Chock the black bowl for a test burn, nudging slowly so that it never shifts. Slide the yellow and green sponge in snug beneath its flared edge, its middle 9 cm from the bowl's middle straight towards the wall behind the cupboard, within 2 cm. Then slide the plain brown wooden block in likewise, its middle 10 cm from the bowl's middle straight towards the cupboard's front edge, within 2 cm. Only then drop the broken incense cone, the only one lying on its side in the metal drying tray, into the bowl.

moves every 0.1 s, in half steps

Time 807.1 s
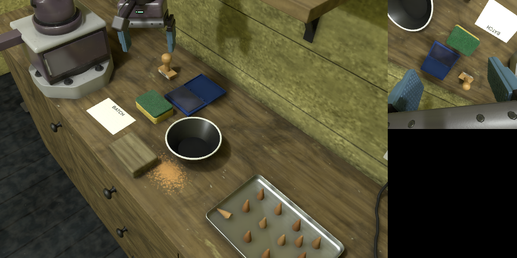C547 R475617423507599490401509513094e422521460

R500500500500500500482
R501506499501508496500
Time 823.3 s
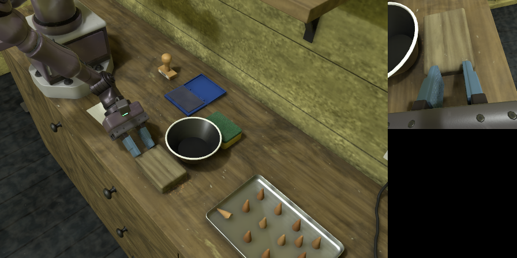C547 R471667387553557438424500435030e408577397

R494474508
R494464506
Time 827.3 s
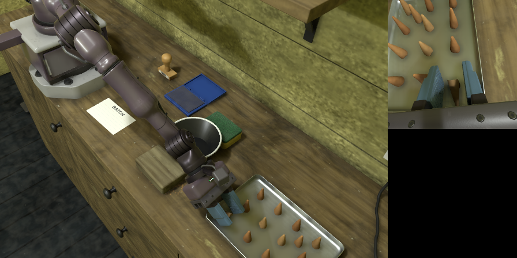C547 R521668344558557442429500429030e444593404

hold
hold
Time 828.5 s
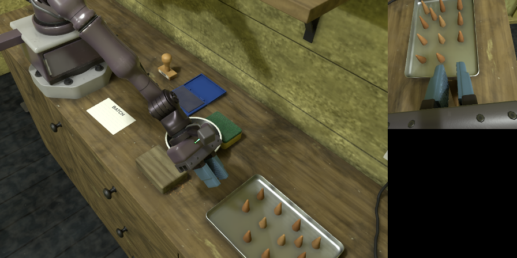C547 R513651355558561446432500427016e435568405

R466502594507490507500e479456512
R480504600507492507500e497462517
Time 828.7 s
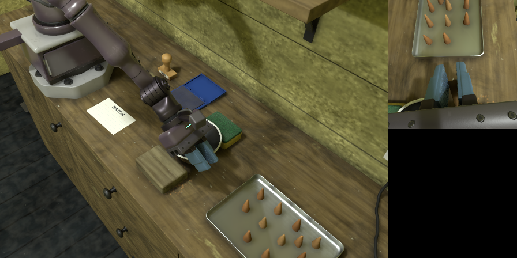C547 R507651368558564450435500424016e432563406

R494506603506492509500
R503520589506492509500
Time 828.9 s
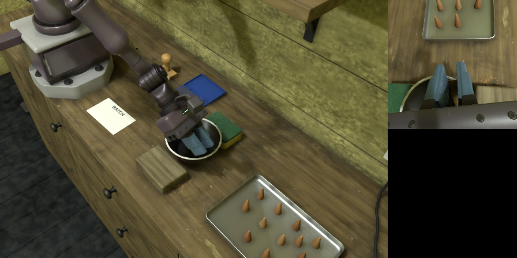C547 R506651376558566452436500423016e433559408

R503542564506494506500
R502550537
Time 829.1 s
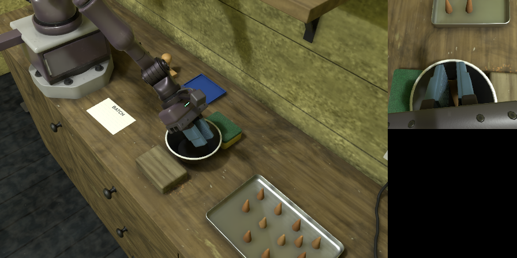C547 R506656386557569456439500421016e435561409

R503540517
R501522504
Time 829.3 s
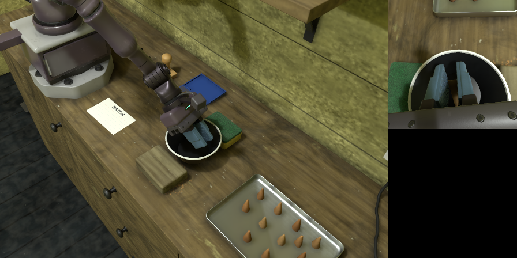C547 R507660388557569456439500421016e436565407

R500508500
hold
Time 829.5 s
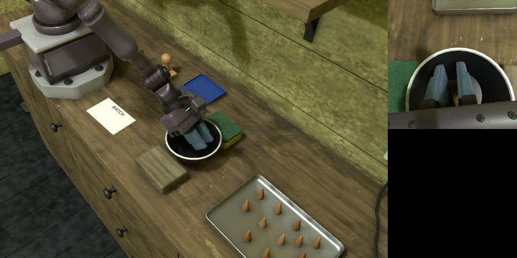C547 R507661388557569456439500421016e436566407

hold
R500500500500500500517
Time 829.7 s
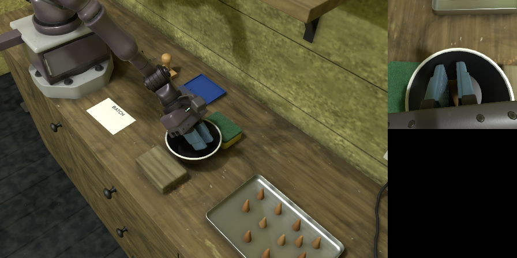C547 R507661388557569456439500421018e436566407

hold
hold
